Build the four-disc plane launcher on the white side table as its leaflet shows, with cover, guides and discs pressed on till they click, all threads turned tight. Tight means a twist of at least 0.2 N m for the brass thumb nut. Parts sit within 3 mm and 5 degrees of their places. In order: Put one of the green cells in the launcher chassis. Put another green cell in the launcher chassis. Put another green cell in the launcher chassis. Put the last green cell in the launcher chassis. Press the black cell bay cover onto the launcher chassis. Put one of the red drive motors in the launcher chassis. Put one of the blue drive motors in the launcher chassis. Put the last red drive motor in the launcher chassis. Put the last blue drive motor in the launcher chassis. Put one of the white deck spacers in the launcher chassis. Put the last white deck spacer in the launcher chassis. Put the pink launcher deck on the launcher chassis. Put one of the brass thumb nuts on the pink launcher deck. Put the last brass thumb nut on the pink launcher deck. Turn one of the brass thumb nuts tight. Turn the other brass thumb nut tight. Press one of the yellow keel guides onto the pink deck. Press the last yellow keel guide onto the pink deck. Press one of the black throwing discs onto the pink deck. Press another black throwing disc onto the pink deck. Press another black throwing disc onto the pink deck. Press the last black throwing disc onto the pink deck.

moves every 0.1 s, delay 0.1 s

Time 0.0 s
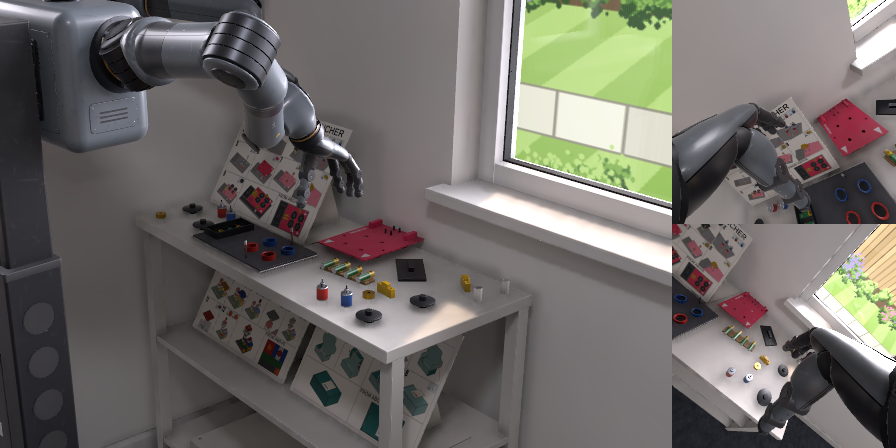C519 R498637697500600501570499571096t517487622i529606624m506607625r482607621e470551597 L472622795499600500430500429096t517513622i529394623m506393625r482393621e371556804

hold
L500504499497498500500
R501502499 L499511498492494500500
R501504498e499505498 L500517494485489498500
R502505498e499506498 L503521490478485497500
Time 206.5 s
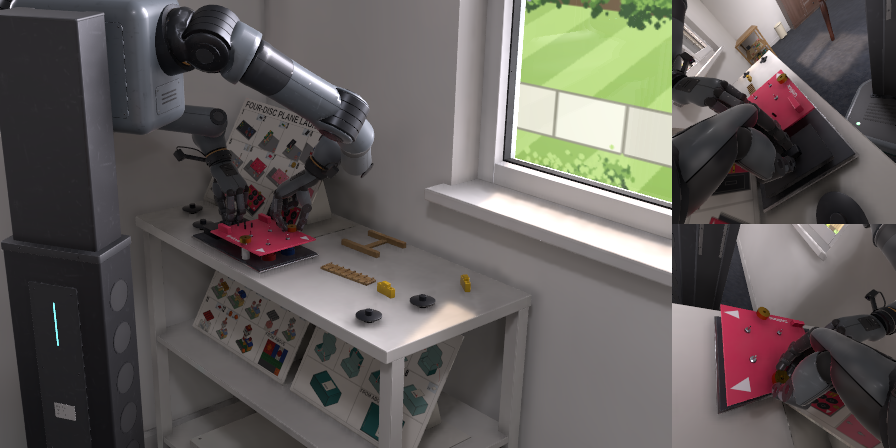C519 R476686791499600500401499514018t517529623i525563624m506563624r486542556e506603713 L437691812500600500437500577009t516468623i524443625m506442625r486457556e353612792

R500501503501554500500t500514496i500495498m500495498
R500500503501544500500t500505499i500499500m500498500
R500500503501530500500t501500500i500501500m500501500
R500500503501506500500t501499500i500502500m500502500
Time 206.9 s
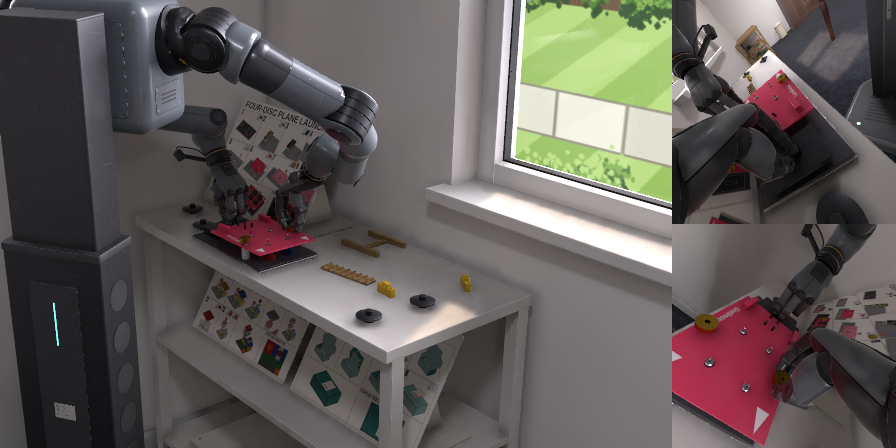C519 R476686791499600500434500575018t517528623i525563624m506563624r486542556e510598698 L437691812500600500437500577009t516468623i524443625m506442625r486457556e354612792

R500500503501482500500t501499500i500503500m500502500
R500501501500461500500t500500499i500503500m500503500 Lt503481494m500507497
R501501500500448500500t499500499i500503500m500503500
R500500501500443500500 L500504501
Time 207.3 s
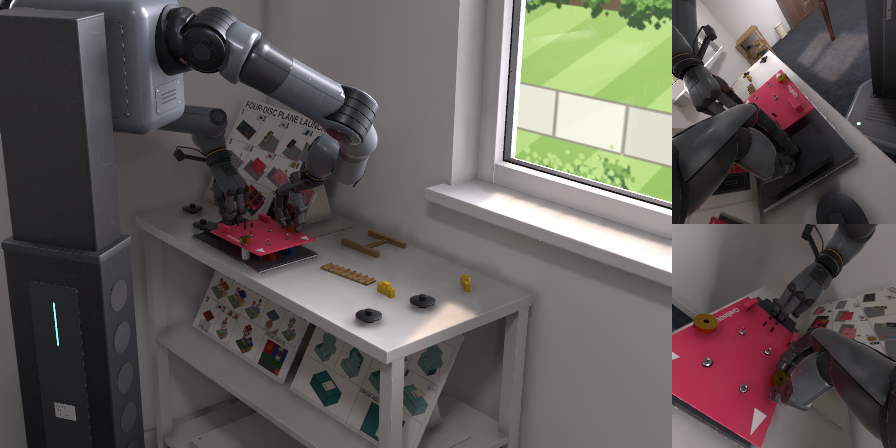C519 R476686791499600501426498568025t518524624i525566624m506565624r486542556e509599700 L437691812500600500437500577009t516467623i524443625m506442625r486457556e353612792

R499500501500442500500i500502500m500502500r500499502
R500501500499442499500r500499505
R500501500499441499500m500501500r500499505
R501500500499441499500r500499505
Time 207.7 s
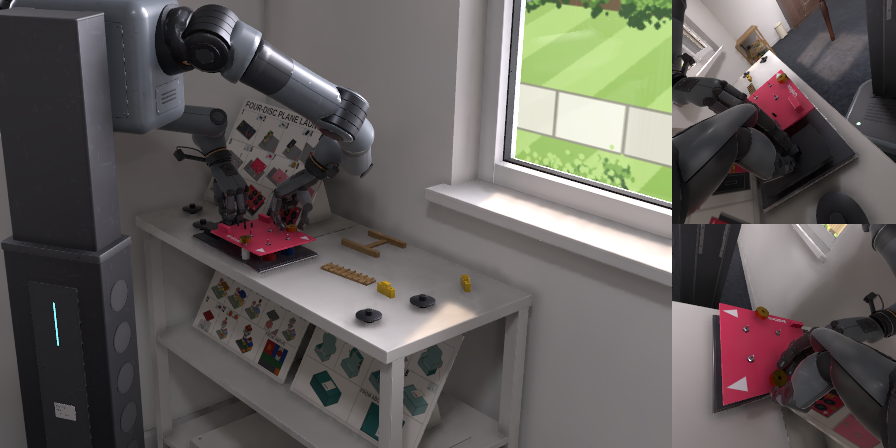C519 R476686792498600502400498492027t517524623i525568624m506568624r487541558e505602719 L437691812500600500437500577009t517467623i524443625m506442625r486457556e354612792

R501500500499442499500r500499505
R501500500499442499500t500500501r500499504
R501499500499442499500r500500503
R502499500499441499500r500500502
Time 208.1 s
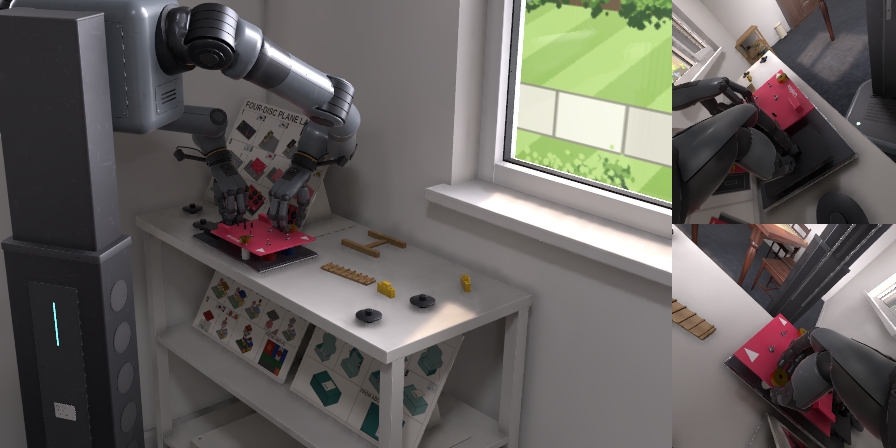C519 R475686791497600502431500427028t517524623i525569624m506569624r487540564e499599737 L437691812500600500437500577009t517467623i524443625m506442625r486457556e354612792

R502500500499441499500
R502500500499442498500
R502499500498444498500t500504500i500498500m500498500e499489510
R502500500498454499500t500506500i500496500m500495500
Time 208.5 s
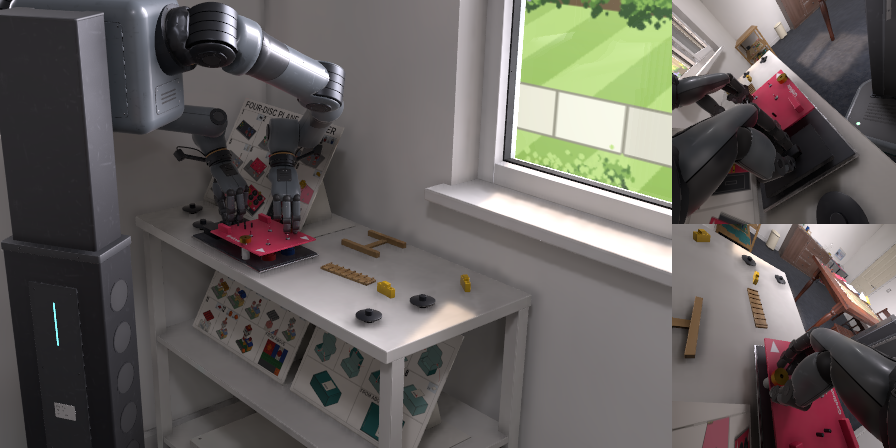C519 R475686791497600502519502402028t517524624i525569624m506569624r487540566e496594746 L437691812500600500437500577009t517467623i524443625m506442625r486457556e354612792

R502501500499467499500
R502500501499482499500t500504500i500501500m500495500
Rt500507498i500498499m500498499
R500501501500499500500t501515495i500494498m500496497r500500497 L499504501
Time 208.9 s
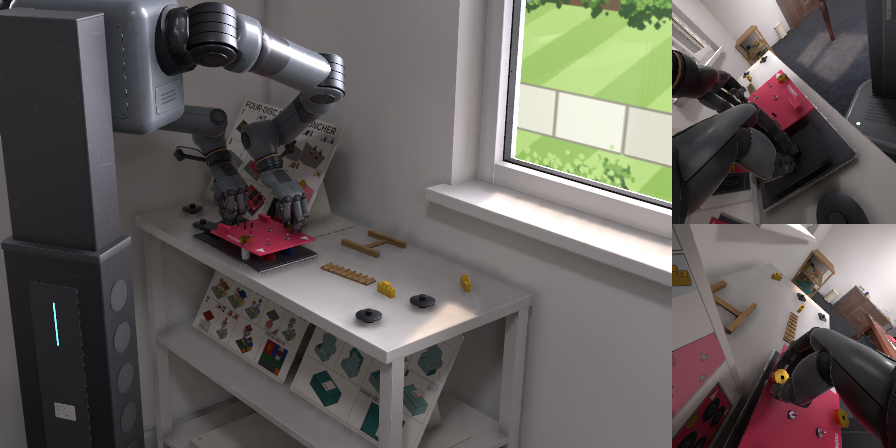C519 R476686791498600500564501424021t517528624i525566625m506565625r487540566e497591748 L437691812500600500437500577009t517467623i524443625m506442625r486457556e354612792

Rt502520493i499491498m500493496
R501500500m500492497r500500497
R501500500499502500500t500513496i500494499m500493498r500500497
R501500500499511500500t501515495i499493498r500500497
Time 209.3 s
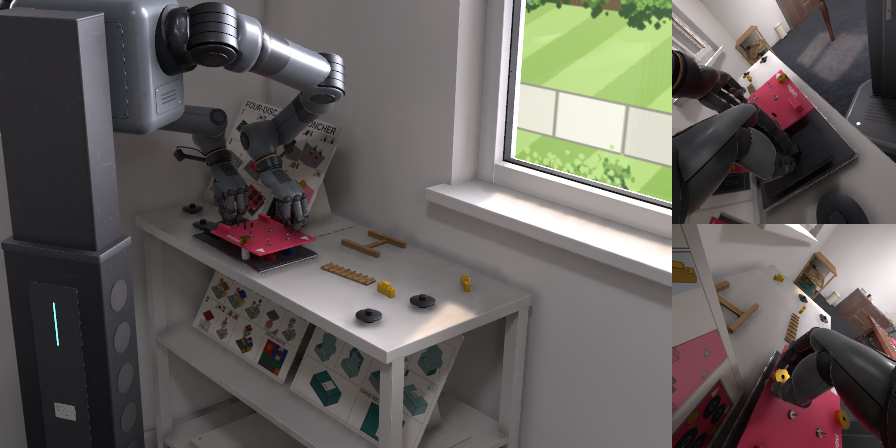C519 R475686791498600500565501424018t517531623i525565624m506565624r487540564e497591748 L437691812500600500437500577009t517467623i524443625m506442625r486457556e353612792

R501500500500524500500t501517495m500492497
R501500500500539500500t502515495r500500497
R500500500500550500500t502513497i500495499m500493498
R500500500500556500500t502515495i500494498m500492497r500501497
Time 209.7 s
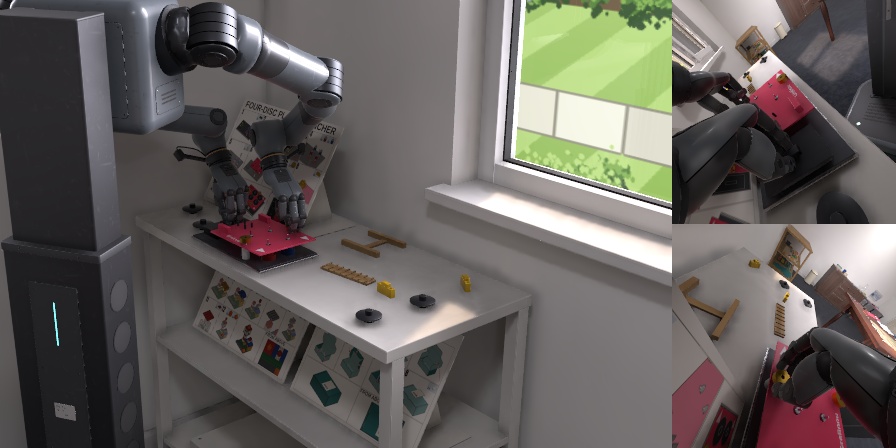C519 R476686791498600500545501411018t516530623i525564624m506565624r487540561e495594747 L437691812500600500437500577009t517467623i524443625m506442625r486457556e353612792

R500500500500556501500t502517495i499493498
R499500501500556501500t502519494m500491496
R498500501501555500500r500501499
R498500501501556500500
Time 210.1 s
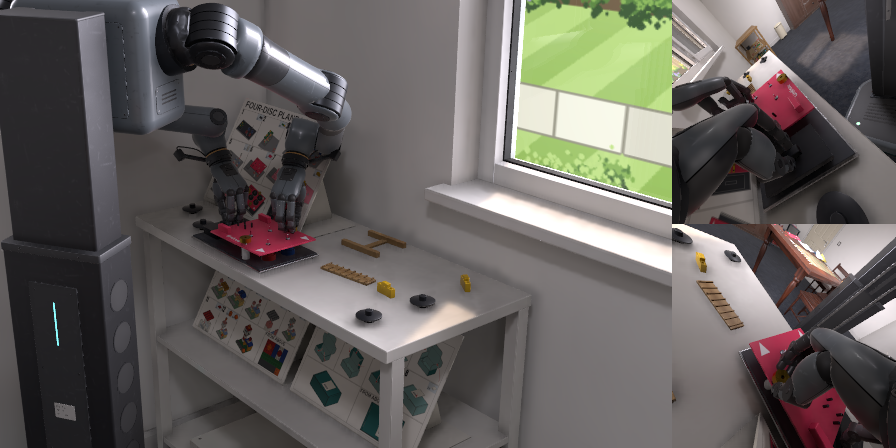C519 R476686791498600500456499410018t517530623i525564624m506565624r487541558e497599741 L437691812500600500437500577009t517467623i524443625m506442625r486457556e353612792

R498500501501556501500
R498500502501556501500
R498500502501556501500
R498500502501556500500
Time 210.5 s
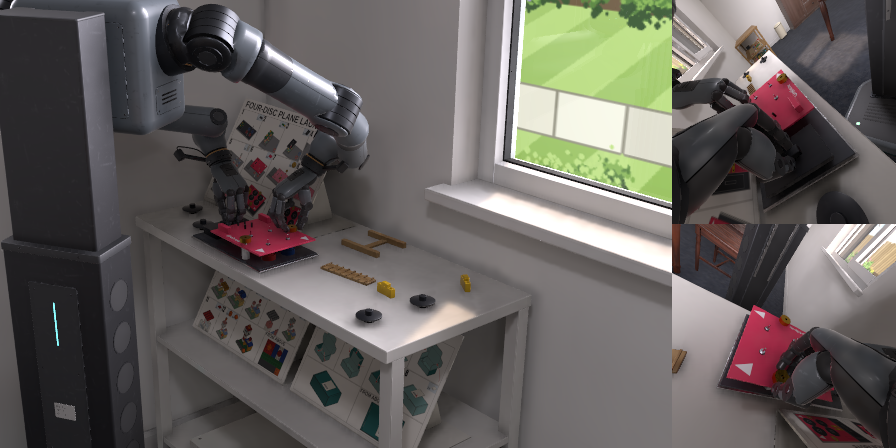C519 R476686791499600500404499473018t517530623i525564624m506564624r487542557e504602724 L437691812500600500437500577009t517467623i524443625m506442625r486457556e353612793

R499500503501556500500
R499500503501556500500
R499500503501555500500 L499504501
R499500504501544500500e506488477
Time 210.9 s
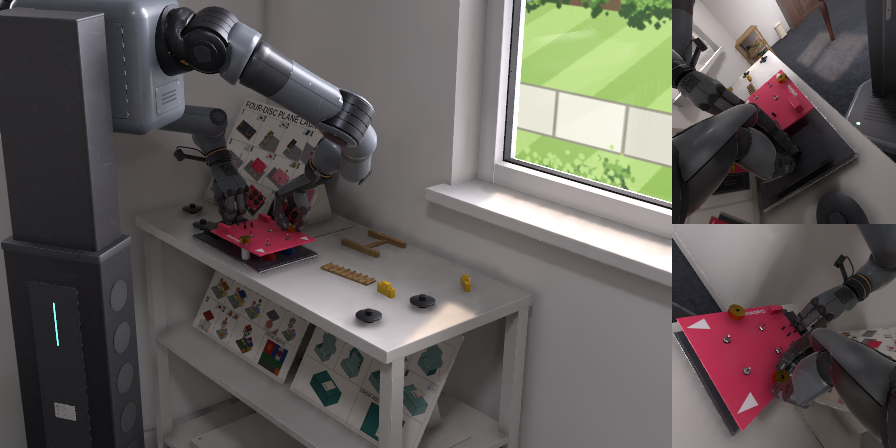C519 R477686791499600500416499554018t516530623i525564624m506564624r487542557e508601703 L437691812500600500437500577009t517467623i524443625m506442625r486457556e354612792

R500500504502532501500e505489489
R500499504502518501500e504492496
R500499504501506500500t505519494m500493498r500501499
hold
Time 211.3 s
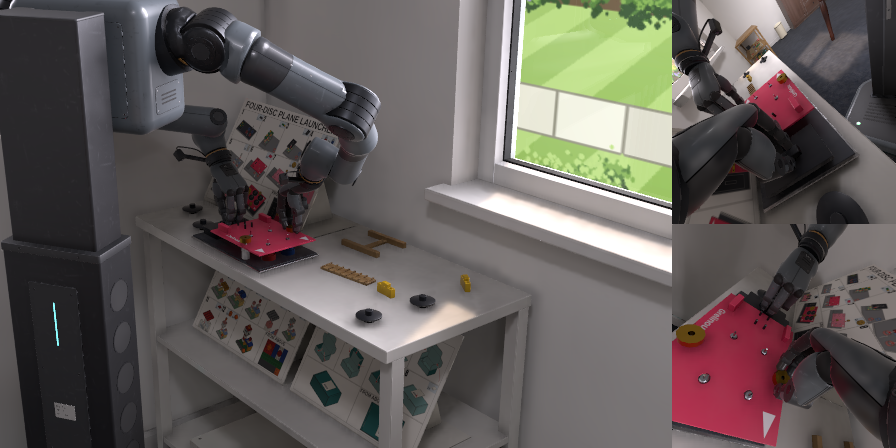C519 R476686791498600500450499587017t514530623i525563624m506564623r487542557e511596697 L437691812500600500437500577009t517467623i524443625m506442625r486457556e354612792

hold
Rt505515496i500496499m500495498
Rt502505499i500499500m500498499
Rt500499500i500501500m500501500
Rt500499500i500501500m500502500
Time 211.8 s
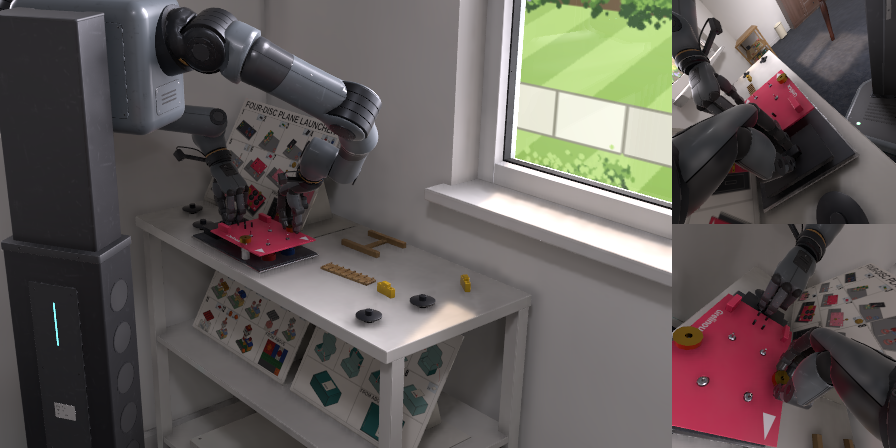C519 R476686791498600501452498588018t514529623i525563624m506563624r486543556e511596697 L437691812500600500437500577009t517467623i524443625m506442625r486457556e353612792

R501501502t500500499i500502500m500503500 L499504501
Rt500500499i500503500m500503500
Rt500497499i500505500m500504500r500499502
R500500501t502497500m500504500r500498506
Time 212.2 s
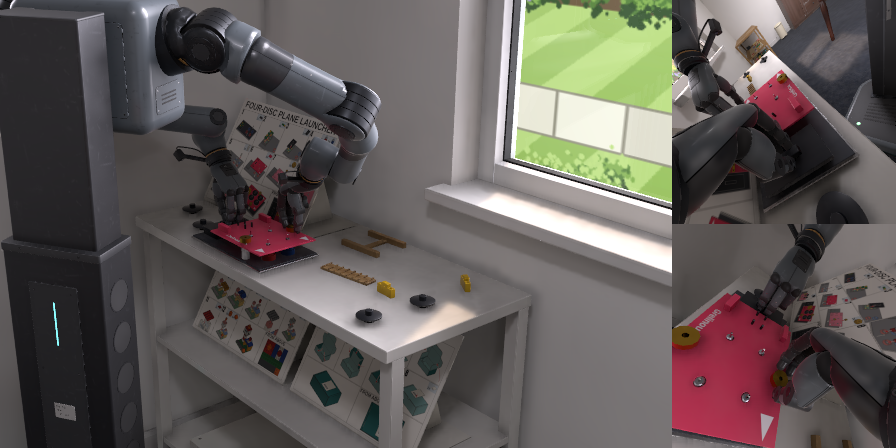C519 R477686791498600501452498588025t514525623i525566624m506566624r486543556e511596697 L437691812500600500437500577009t517467623i524443625m506442625r486457556e353612792

Rt503497500r500498507 L499504501
Rt502499501m500502501r500498506
R500501500500498500500i500501501r500499505
R500501500499489499500
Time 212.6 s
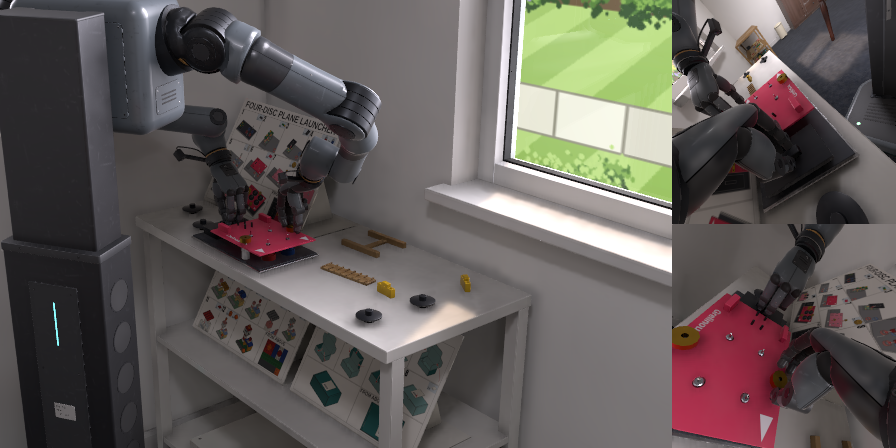C519 R477686792498600501452498588031t516522623i526570624m506570624r487540563e511596697 L437691812500600500437500577009t517467623i524443625m506442625r486457556e353612792

R500500500499478499500t501501500
R500500501500464500500r500500501
R500501500500455501500
R500500502500459501500
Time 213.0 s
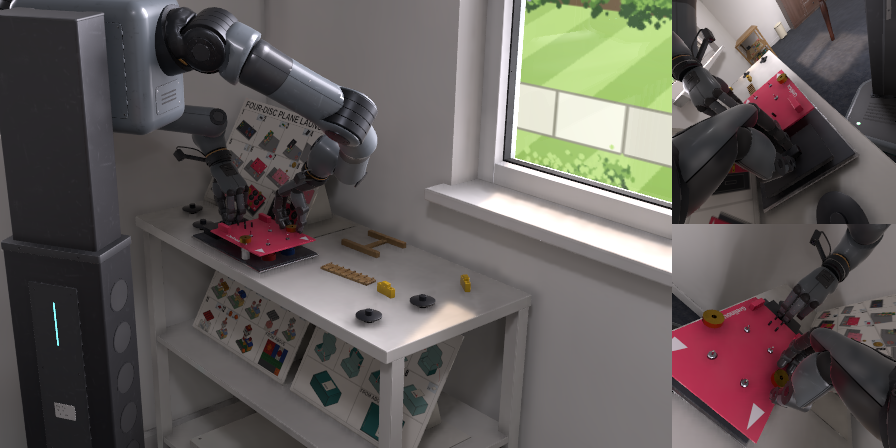C519 R476686791499600501421498562031t517523624i526570625m506570625r487540566e509600700 L437691812500600500437500577009t517467623i524443625m506442625r486457556e353612792

R500501501500469500500t500503500i500496500m500497500
R500501501500483499500t500505500i499494500m500495500
Rt500505500i499494500m500494500
R500501500499499500500t500505500i499493500m500494500
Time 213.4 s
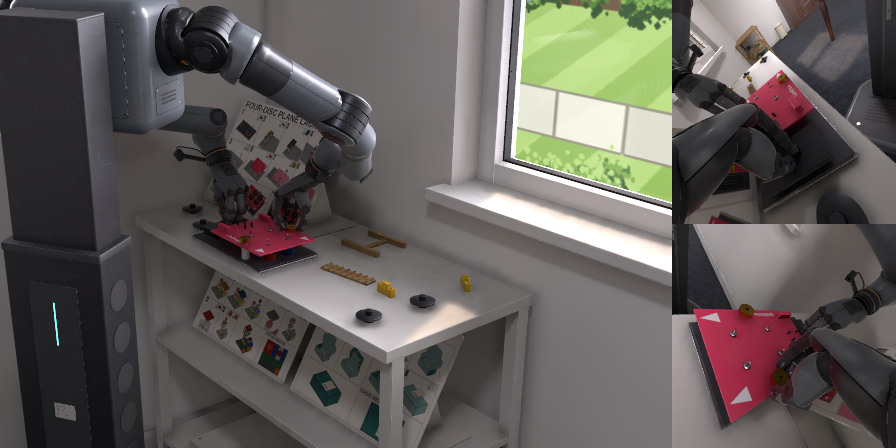C519 R476686791498600502404498528024t517526624i525566625m506567625r487540566e507602709 L437691812500600500437500577009t517467623i524443625m506442625r486457556e353612792

Rt500499500i500498500m500494500
R500500501m500494500
Ri500499499m500494500
Rt500503499i500496499m500499499 L499504501
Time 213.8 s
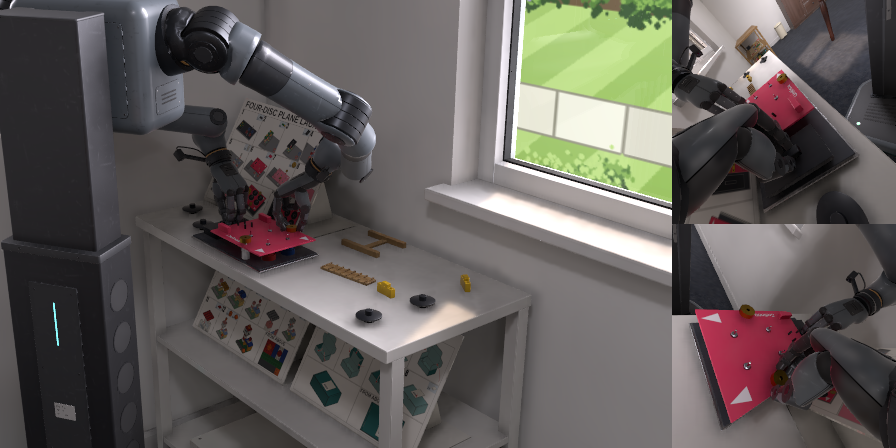C519 R476686791498600501404498528021t517525624i525565625m506560625r487540566e507602709 L437691812500600500437500577009t517467623i524443625m506442625r486457556e353612792

Rt501515496i499490497m500494496r500501499
Rt503528491i499484495m500488493r500500497
R501500500500501500500t503530489i499482494m500486493
R501500500500507500500t503524492i499485495m500489495r500500497
R502500500500514500500r500500497
R502500500500518500500t504525492i499484495m500489495r500500497
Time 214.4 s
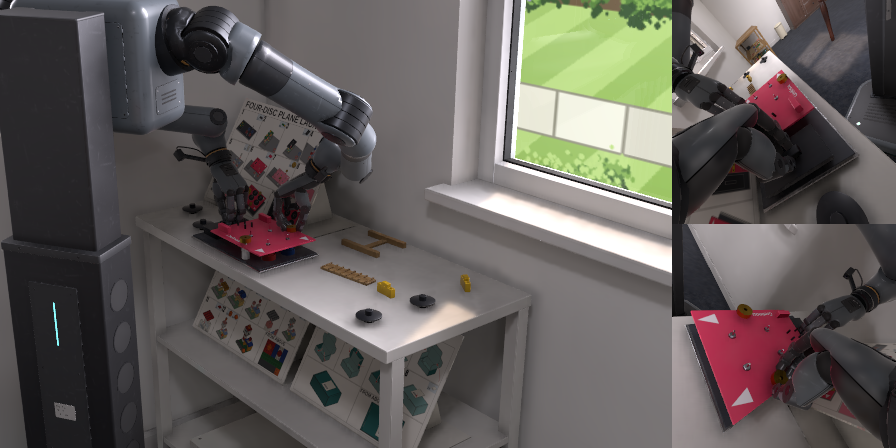C519 R476686791498600501406498535016t516528623i525563625m506559624r487540563e507602708 L437691812500600500437500577009t517467623i524443625m506442625r486457556e353612792

R502500500500518500500t505528490i499482494m500487494r500500497
R502500500500518500500t506531488i498481493m500485493r500500497
R502500500500518500500t508532487m500483492
R502500500500518500500r500501498
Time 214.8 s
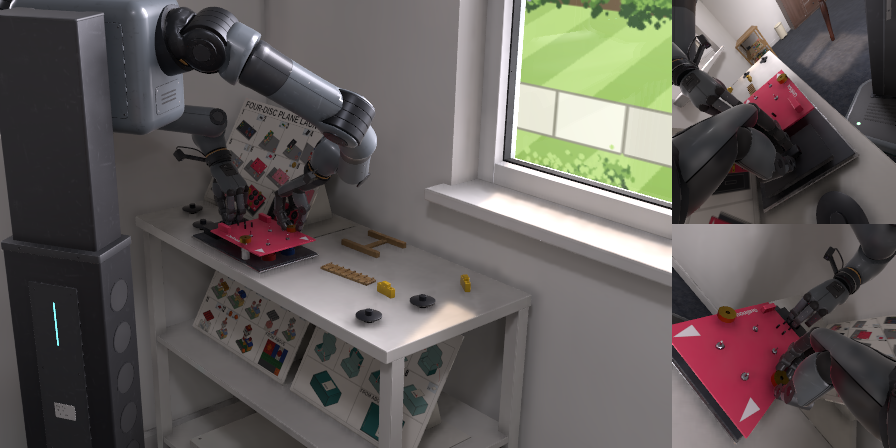C519 R476686791498600501416498555016t513529623i525562625m506560625r487540559e508601703 L437691812500600500437500577009t517467623i524443625m506442625r486457556e353612792

R502500500500518499500t510532487m500483491
R501500500500518499500
R502500500500518500500t511532487r500501499
R502501500500519500500
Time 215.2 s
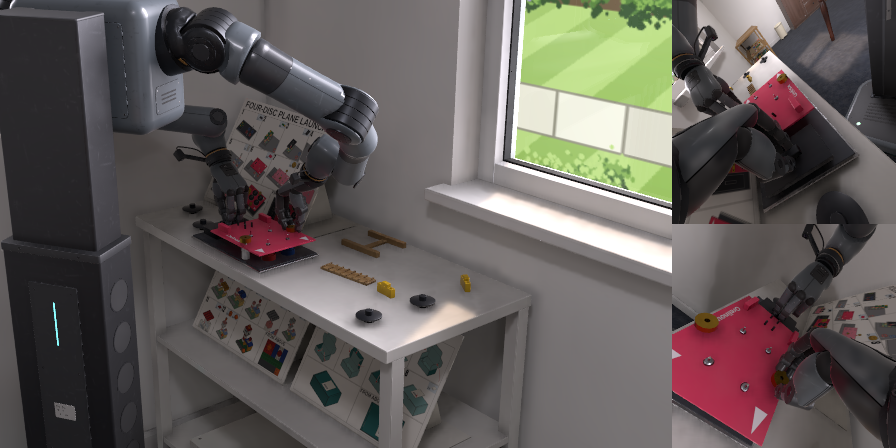C519 R476686791499600501436498576015t512529623i525562625m506560625r487541558e510599699 L437691812500600500437500577009t517467623i524443625m506442625r486457556e353612792

R501501500500518500500
R501500500500511500500
Rt513533486r500501499
hold
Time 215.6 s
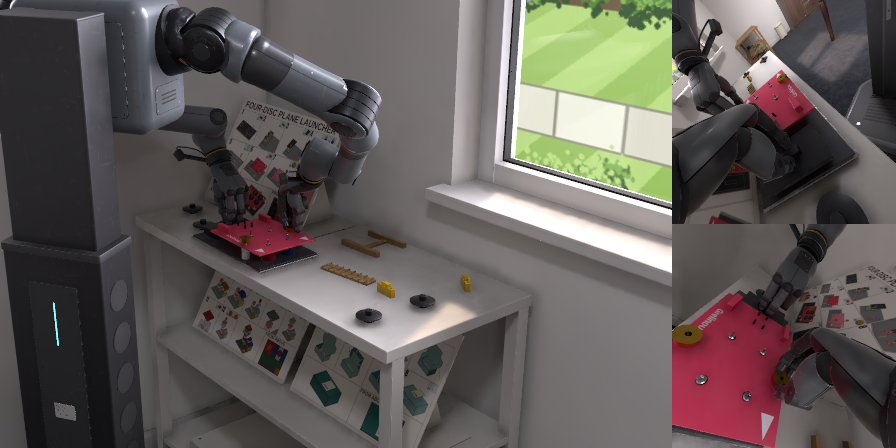C519 R476686791498600501451498587015t512529623i525562625m506560625r487542557e511595698 L437691812500600500437500577009t517467623i524443625m506442625r486457556e353612792

hold
Rt507517495i499490497m500491496 Lt501482494
Rt499500500i500499500m500499500r500499501
Rt499499500i500501500m500501500
Rt500499500i500502500m500501500
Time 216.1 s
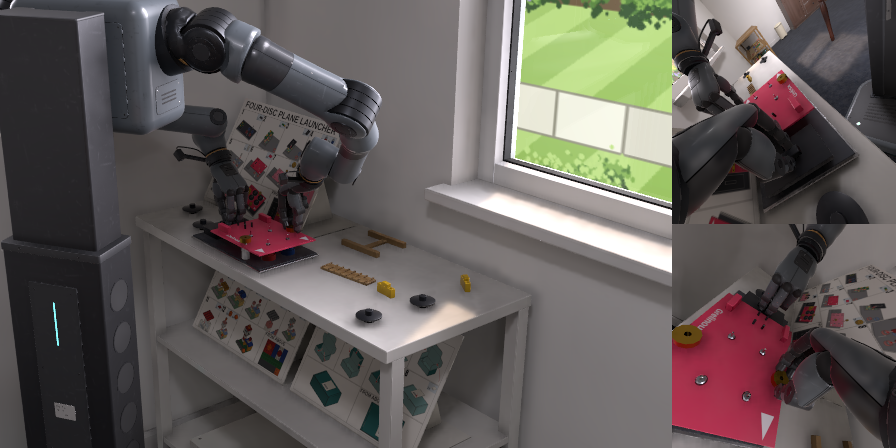C519 R476686791498600501451498587017t512528623i525562625m506561625r486543556e511595697 L437691812500600500437500577009t517467623i524443625m506442625r486457556e353612792

Rt501498500i500502500m500502500
Rt501497500i500502500
R500501501t502493500i501507499m500509499r500499503
Rt503496500i501507499m500509499r500499505
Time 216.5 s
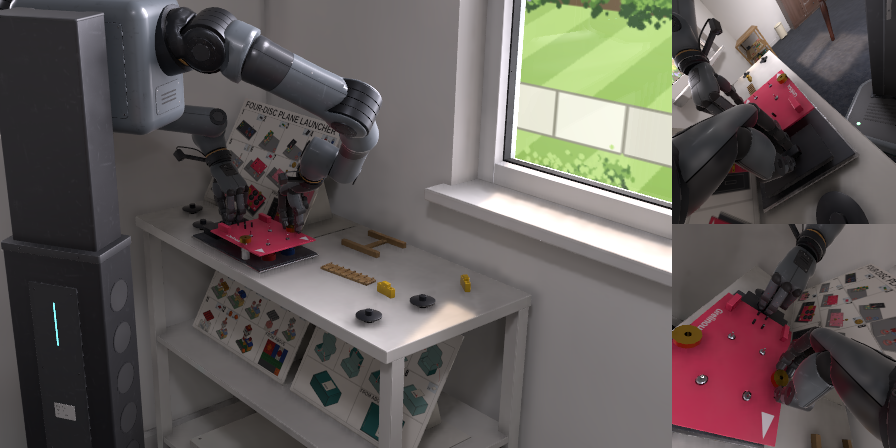C519 R477686791498600501452498588021t512526623i525565625m506563625r487542557e511595697 L437691812500600500437500577009t516467623i524443625m506442625r486457556e353612792

Rt504498500i500505499m500507499r500499507
Ri500501500m500501500r500499506
R500500501500494500500t502501500r500500505
R499499502500484500500r500500503
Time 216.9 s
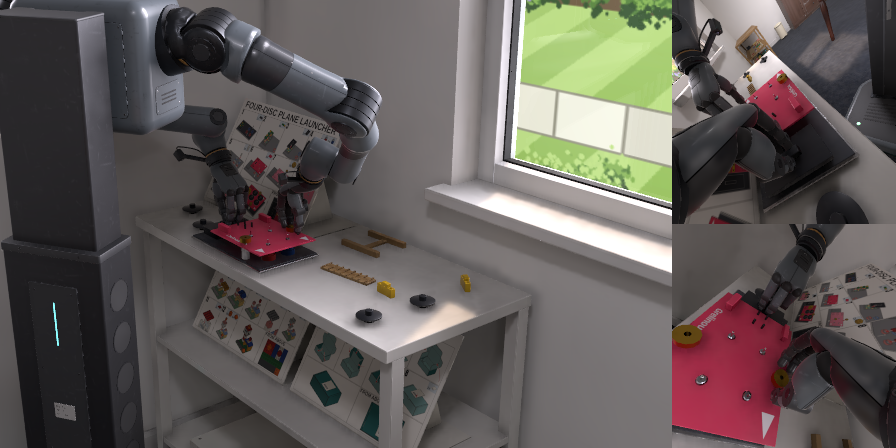C519 R477686791499600501452499588033t515522623i526572624m506572624r487541563e511595698 L437691812500600500437500577009t516467623i524443625m506442625r486457556e353612792

R499499502500471500500
R500500501500458499500
R500500501500455500500
R500501501500463500500
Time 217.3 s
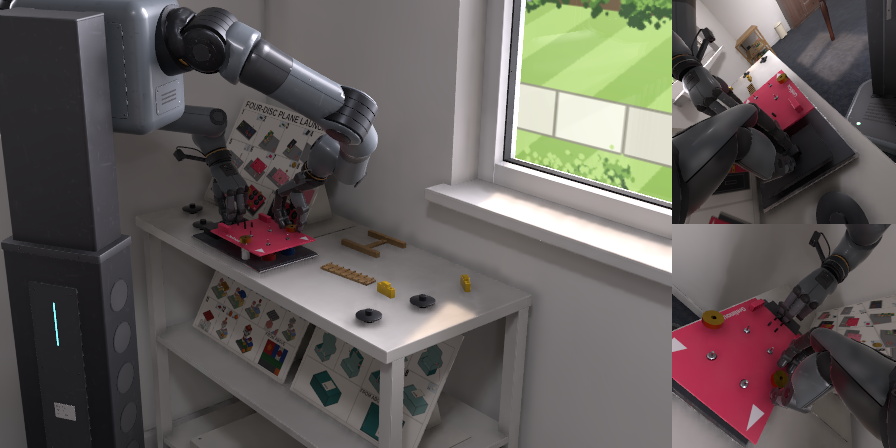C519 R476686791499600501421498561031t517523623i526571625m506571624r487540567e509600701 L437691812500600500437500577009t516467623i524443625m506442625r486457556e353612792

R500502501499476500500t500504500i500495500m500495500
R500501501499490500500
R501500500m500495500
Rt500498500i500495500m500495500
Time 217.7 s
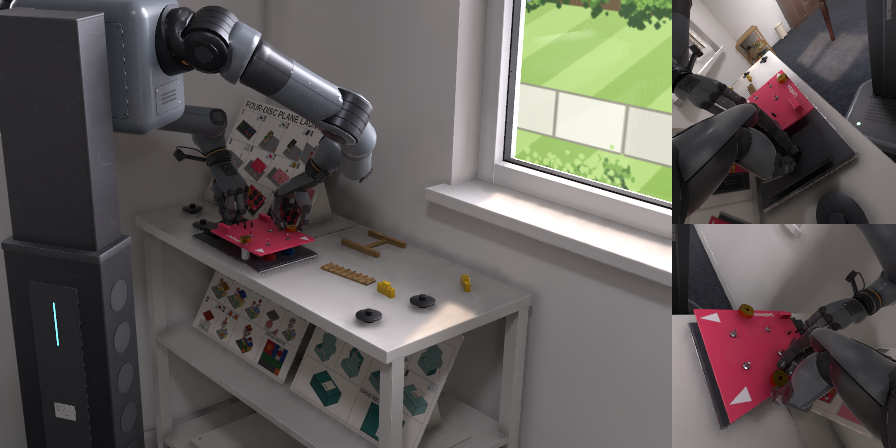C519 R476686792498600501404498528026t517525623i525568625m506567625r487540567e507602710 L437691812500600500437500577009t516467623i524443625m506442625r486457556e353612792

R500501500i500495500m500495500
Ri500495500m500495500
Ri500501500m500495500
Ri500499500m500499500
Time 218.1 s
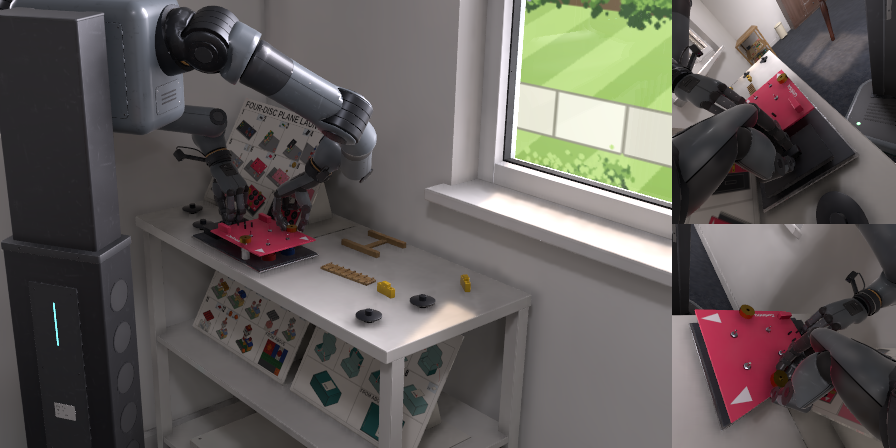C519 R476686791498600501404498528023t517523623i525563625m506562625r487540567e507602710 L437691812500600500437500577009t516467623i524443625m506442625r486457556e353612792

Rt501513498i499493498m500495498r500500499
Rt503526493i499486495m500489494r500500497
Rt504534488i499482493m500484492
Rt503525492i499486495m500488494r500500497
